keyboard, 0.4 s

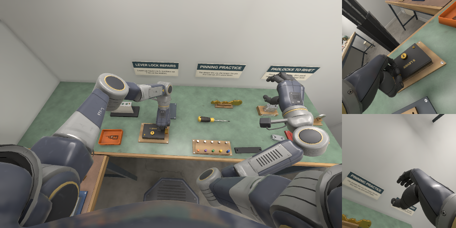R 381 385 356, 8 64 76, 7 -77 64, 50, tips 15 14 124, 21 79 126, 4 79 125, -12 80 122, -28 82 109. L -59 704 349, 0 100 0, 8 0 100, 0, tips 17 -37 106, 19 -56 108, 6 -45 63, -10 -42 56, -22 -42 51. Base. Head 3 58. Camera 739, 0 85 53, 100 0 0

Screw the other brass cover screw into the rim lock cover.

L> e16 z2 thumb -1 11 4 index -2 -11 5
